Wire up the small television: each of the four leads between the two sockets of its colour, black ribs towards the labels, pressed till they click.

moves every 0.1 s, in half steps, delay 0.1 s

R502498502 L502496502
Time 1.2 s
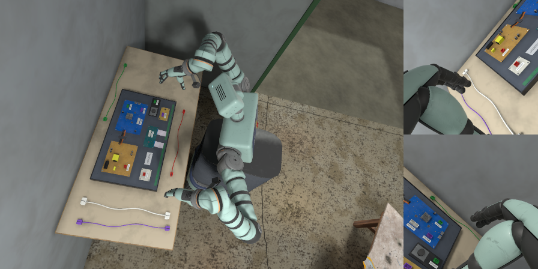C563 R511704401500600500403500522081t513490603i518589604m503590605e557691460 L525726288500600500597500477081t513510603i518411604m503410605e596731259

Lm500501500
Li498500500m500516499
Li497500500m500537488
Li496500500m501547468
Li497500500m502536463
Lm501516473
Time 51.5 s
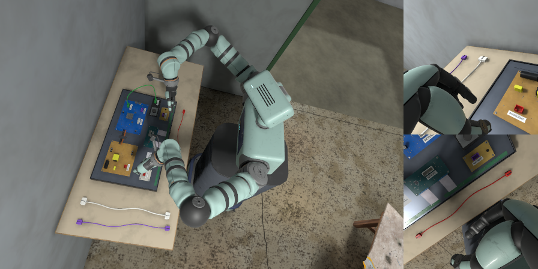C563 R512723378511545411524586546016t512520604i512560606m505536562e550689465 L483754321469592525562499579016t512481604i513440605m505464562e532680270

B482557501
B484551501
B486544501
B489535501
B492526500
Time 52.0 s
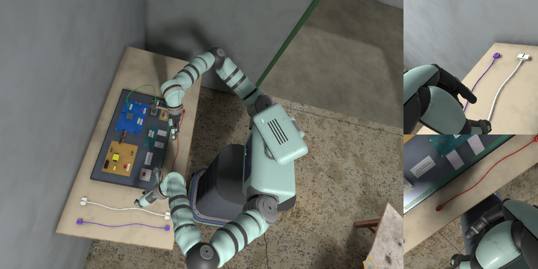C563 R517723347511545411524585546016t512520604i512560606m505536562e555689434 L488754290469592525561499579016t512481604i513440605m505464562e538681239

B495516500
hold
hold
hold
hold
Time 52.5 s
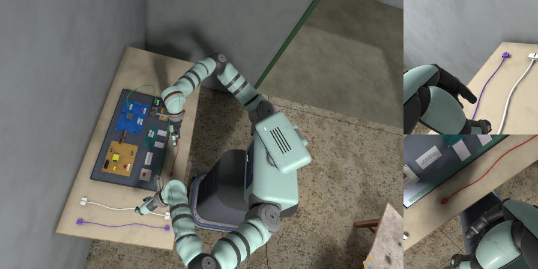C563 R518723342511545411524586546016t512520604i512560606m505536562e557689426 L489754286469592525561499579016t512481604i513440605m505464562e539681231

hold
hold
hold
hold
hold
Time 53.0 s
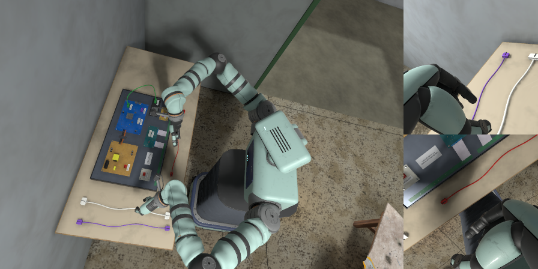C563 R518723342511545411524586546016t512520604i512560606m505536562e557689426 L489754285469592525561499579016t512481604i513440605m505464562e539681231

hold
R506498513i500498499 L509496509t500499500
R509500531502502500500t501505500i501494499m500500499 L517496519t501495499i500505499
R515508556505506495500t500501500i500499500m500500501 L528494536496500503500t500499500i499502500
R520520576512514488500t500503500i500497500m500501500 L536492549491502508500t500496499i500504499
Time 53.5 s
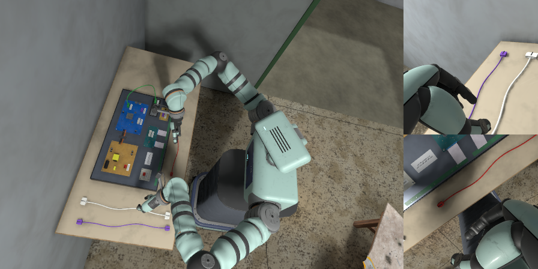C563 R519724347510546412525585547012t513522604i513556605m505536562e558689428 L491754288469592525561500579013t513479604i513443605m505464562e539680233

R521532578523524480500t500498500i500502500m500500501 L537490553480504515500t500502500i500498500
R519538566532532475500 L533488551471506521500i500499500
R517538554536536474500 L528492550464506516500t500502501
R514538546539536476500 L527494552461506508500e500466638
R513534541541536477500 L525496557463510494500
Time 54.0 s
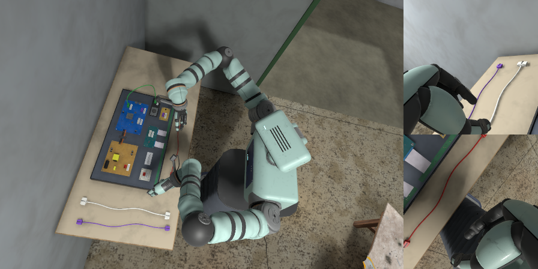C563 R523734366499566425554564555014t513521604i513558605m505536563e565688435 L500752302457590504563527572014t513480604i513442605m505464562e533674257

R512530539541536479500 L524498561466512479500
R512528537542536481500 L523502557475512470500
R512528535544536481500 L525506553482514464500
R512526535544534483500 L526506548486518462500
R512526535544534487500 L525508545490520461500
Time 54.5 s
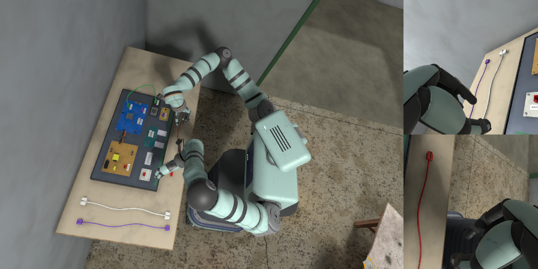C563 R526744378493590458583529549014t513520604i513558605m505536563e563686432 L507754317478596483578528556014t513480605i513442605m505464562e535671280

R512526537547534488500 L527510540492522463500
R512526537549532490500 L526512538490524465500
R510526535549530492500 L528514534489526469500
R510526535548530494500 L527516530489530471500
R512528537550530496500 L526520524486532476500
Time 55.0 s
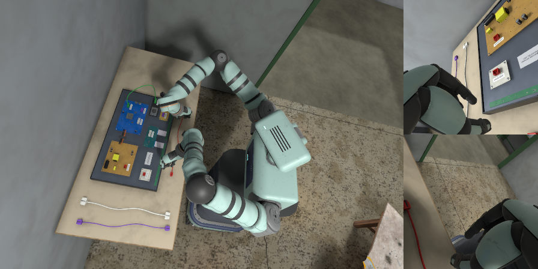C563 R528753390496600504596502527014t513520604i513558605m505536563e559686427 L515758328505596473594504534014t513480605i513442605m505464562e535674285

R512532537550528496500 L526524520483534482500
R510538537550528498500 L523528519478534489500
R510544537553526502500 L521532515475534496500
R510552537553522504500 L518538511474532500500
R510558535549520504500 L515540506475530506500e508536547
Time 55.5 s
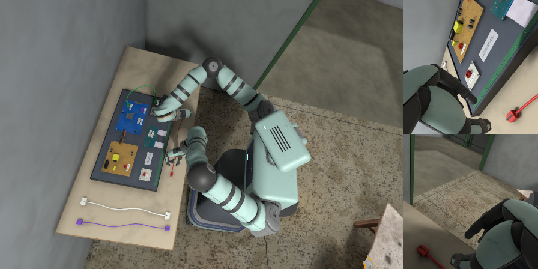C563 R531764403505586550600495499014t513520604i513558605m505536563e552691421 L521766333505587452600496502014t513480605i513442605m505464562e537678296

R509558529539516504500 L510538500479524507500e504536538
R507554521529512503500 L506536497485516506500
R506538515519506503500 L505526495493508505500
R506524509 L505518493e492524501
R502510502 Le489518492
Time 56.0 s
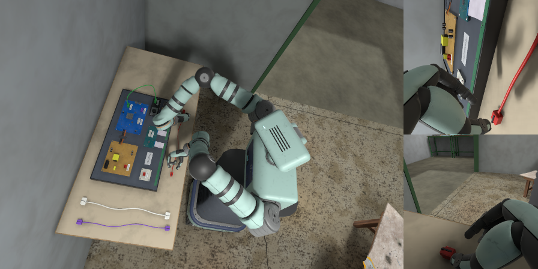C563 R533778411511568572599499486014t513520604i513558605m505536563e547703416 L522776333492579439599500487014t513480605i513442605m505464562e540685306

R502500498 L501500496500500500500
L502498498
hold
hold
hold
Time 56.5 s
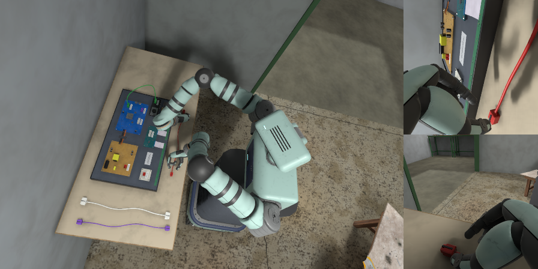C563 R533779411510568572599500486014t513520604i513558605m505536563e547704416 L522776333492579439599500487014t513480605i513442605m505464562e538687306

R501494496 L501496496
L501498494
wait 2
L502496498
hold
R502502502 L501504496
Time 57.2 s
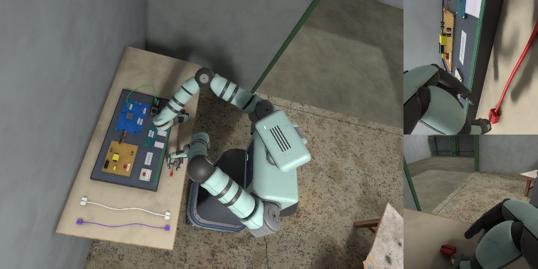C563 R533779411510569572599500487014t513520604i513558605m505536563e547704416 L522777332492579439599500487014t513480605i513442605m505464562e538687305

R506510509502502502500 L498514490500502500500
R506514513 L498522488
R505516515 L500522486500502500500
R504512514i500499500 L500518486t500498500i500499501
R506508511t500504500i500497500m500500499 L500514488t500493499i500504500
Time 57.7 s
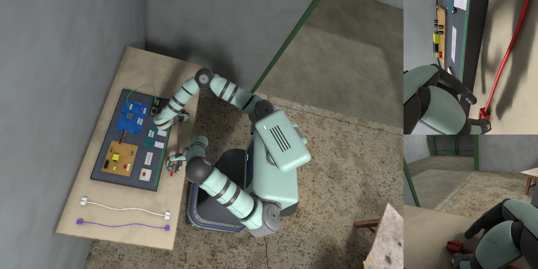C563 R533783414510568573599500486014t513520604i513558605m505536563e548707417 L521782330491579439599500485014t513480605i513442605m505464562e537690305

R505506507t500501500i500499500 L500508490t500498500i500501500
R503502504t500502500i500499500 L501504492t500496499i500504499
Rt500509498i501492498m500500498 Lt500501500i500501500
Rt501516496i502486496m500500497
Rt501517495i502485495 Lt501497499i501504499
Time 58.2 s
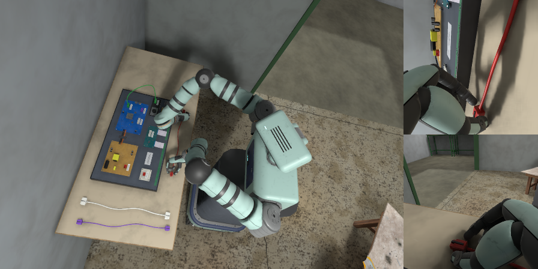C563 R534784416510568573599501486007t514525604i514553604m506536561e548708418 L521783328491579439599500485009t512475604i512444605m505464562e536691305

Rt500510497i501492498m500500497 Lt501492498i501508498m500500498
Rt499511497i501490497m500500497 Lt502486496i502513496m500500497
Rt499512496 Lt502486495i503516495
Rt499513496i501488496m500500497 Lm500500497
Rt499514496 Lt501491497i503515495
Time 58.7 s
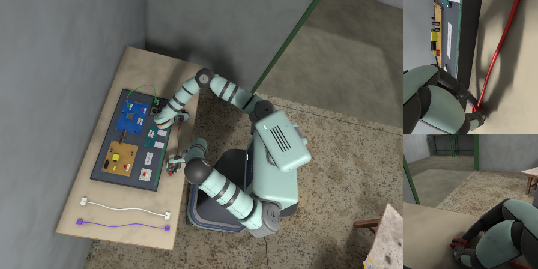C563 R534784416510568573599500486002t515528603i514550604m506536557e548708418 L521784328491579439599500485000t513468602i513446604m506464559e536691305

Lm500500497
Rt500515495i502488495m500501498
Lm500500497
hold
R502494498 L504496499
R501486496 L504488501t501491497m500499498
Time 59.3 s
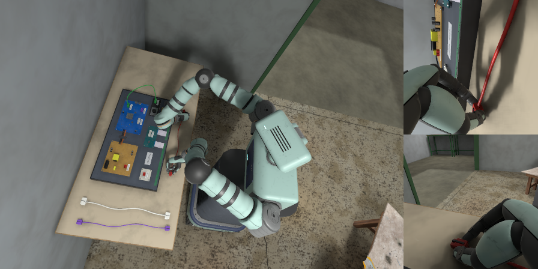C563 R534784416510568573599500486002t515528604i513549604m506537553e548708418 L521783328491579439599500485000t513468602i513446604m506464555e536691305

R501476494t500512496i502490497m500500499 L502476502
R503466491t500507498i501495499 L503466504t500494498i500509497
R503466491t500505499i501496499 L503466504t500498500i499504499m500499499
R503472493t500504499 L503474504i500504499
R501482494 L502482502t501496499
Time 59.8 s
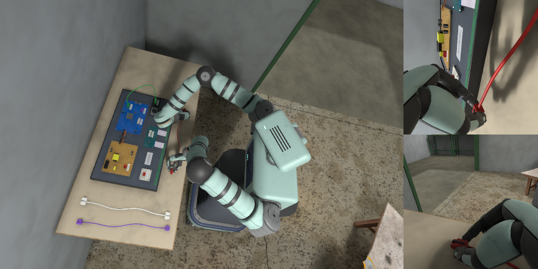C563 R534778415510568573599501486003t514528604i514551605m506537552e549703418 L521778330491579439599500485003t513470603i513448604m506462553e538687304

Rt500506498i500494498 Lt501494498i501505499
R502496498
hold
Lt501495499
R500490498 L500490498m500500501
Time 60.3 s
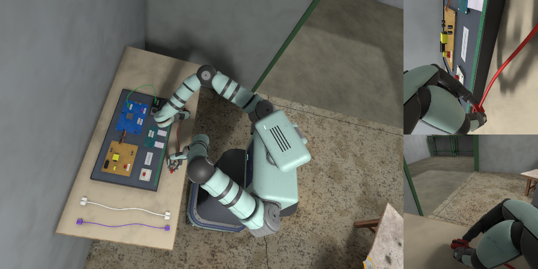C563 R534776414510568573599500486003t513528604i513550604m506537552e549702418 L521776330491579439599500485003t513470603i513447605m506462552e538685304

R497478494 L494478499
R488460488488496502500 L484456499503492491500
R476440479473490506500 L469432497509478480500e483472444
R463432472461494510500 L459426495513466480500
R448436464455506511500 L452434492516454487500t501494498i501507498
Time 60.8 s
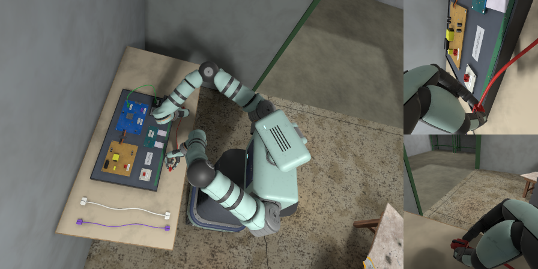C563 R530768412506575566599501489003t513528604i513550604m506537552e550695419 L518767330501581441599493493003t513470604i513447605m506462553e537680297

R440450465458522515500 L450450492516448497500t500495499i500506499
R443470475466534516500t500508498i501492498 L450468494515448508500
R451484484475540518500t501510497i502490497 L453480495515448518500t501494498i501507498
R460492490479542522500t501511496i502489496 L457488495514450524500t501492497i502509497
R473496494483544523500t501513496i502487495 L459492496515452528500t501490496i502510496
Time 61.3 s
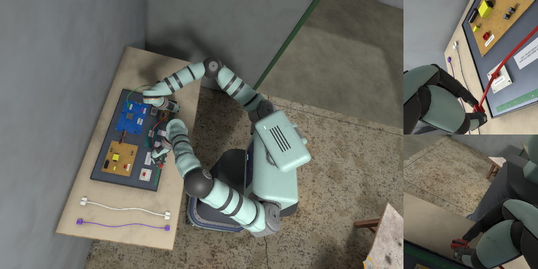C563 R515758403504594535594509466003t513528604i513550605m506537552e553693422 L504756330524589462592491538003t513470604i513448605m506462553e535679291

R479498495486544525500t501514495i502486494 L461494498513454532500t501488496i502511496
R483500497486542525500t502515495i503485494 L463498498514456534500t501487495i502513495
R487500496486542527500 L463502498514458536500t501485494i502515495
R487500496486542529500 L463504498515460540500
R489500494487540531500 L465504499515464542500
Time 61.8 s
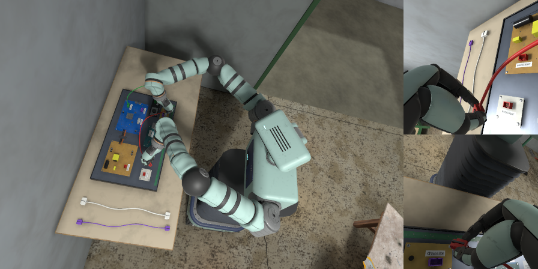C563 R508758402493597521568520430002t514529604i515550604m506537552e560699433 L492755330508598483567507574002t513469603i514448605m506462553e533683293

R490500489487538531500 L467506499515466542500e493530505
R492500487487538532500 L469506499517466544500
R489500483485536535500 L469508499517470546500
R489500482483534535500 L469506499518474548500
R488502478482534537500 L469510497520476549500
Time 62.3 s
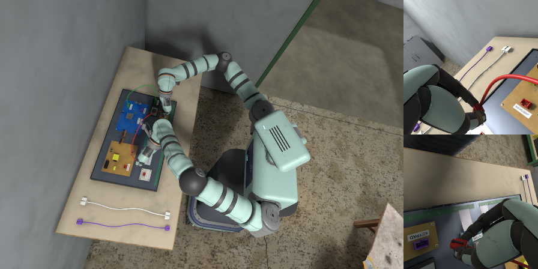C563 R503759399470594515530525408002t514529604i515550605m506537552e572704444 L481758331471596495534515593002t513469603i513448605m506462553e532689294

R484502476480532538500 L467512497522480551500
R482500475480530538500 L467520497522484551500
R477500471478528540500 L469530497522488549500
R477504473479522536500 L477538498521494545500
R480510477484514527500 L485542496518498536500e497544509
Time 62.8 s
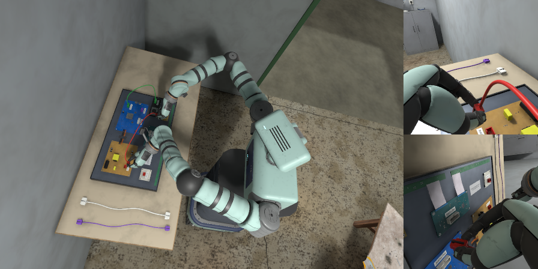C563 R497759393443581512494510401002t514529604i515550605m506537552e581709450 L470763331431572504511505599002t513469603i513448605m506462553e530698295

R485512482491508518500t503515494 L493538495512500524500t502489496i502513496m500500499
R494516489495502509500 L498528498506502513500t501494498i501507498
R499512494498500502500t503510497i500490497 L502516498t501496499i501506498
R501504496t502505499i499494498
Ri499494498
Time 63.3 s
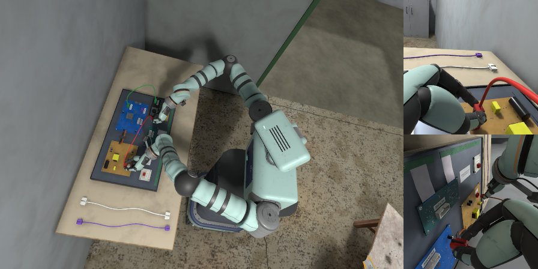C563 R492763390433573510486500401002t515529604i515550605m506537552e582714451 L467772332418557510511498599003t513470603i513448605m506462552e530706296

Lt501494498m500500501
L502498498
hold
L502498498497498496500
L500500498495498493500
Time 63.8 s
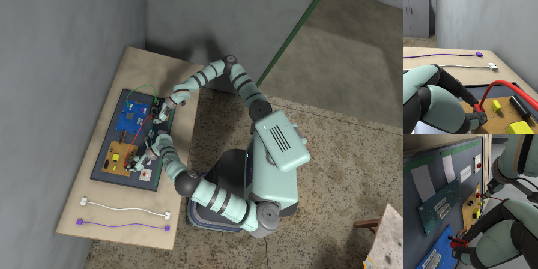C563 R492763390433573510486500401003t516528604i513550605m506537552e582714450 L467772332418557510511498599003t513470604i513448605m506462553e530706296

L500502498497500494500
L501504496
Rt500506498 L501504496
L502504498
L502502498t500492497i501507498
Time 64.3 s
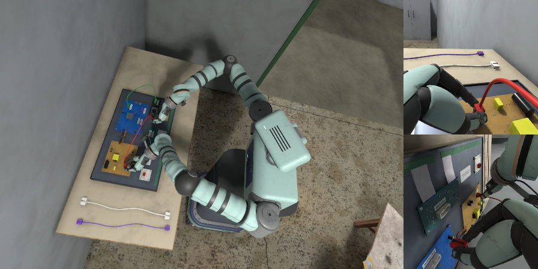C563 R493763390433573510486500401003t516528604i513550605m506537552e582714450 L467773331420560508510500599003t514470604i513448605m506462553e530707297

Lt500491497i501509498
Lt500489496i501510497
Rt499506498 Lt500488496i502513496
Lt500487495i502514495
L500500498499500494500
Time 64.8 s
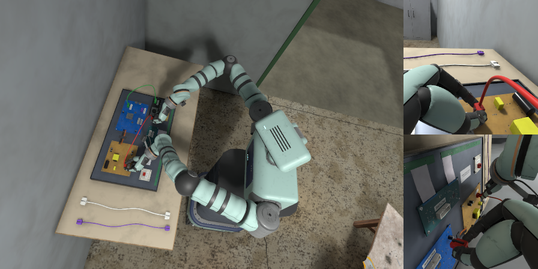C563 R493763390433573510486500401003t515528604i513550605m506537552e581714450 L467774331420560508510500599002t514469603i513448605m506462553e530708297

L500498498497502480500t500489496i502513496
L500496498497504468500t499490496i502512496
L498496498498504464500t499490497i502511496
L498496498496504464500t499491497
L500498498496506464500
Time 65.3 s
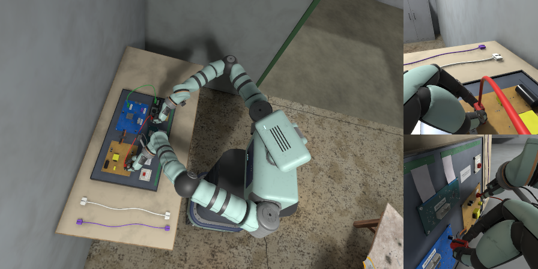C563 R492763390433573510486500401003t514528604i513550605m506537552e581714450 L467774331434575508512500599002t514469603i513448605m506462553e530706295

L500498498496506464500i501510497
L498498498494504464500
L500500498495504468500
hold
L504500497
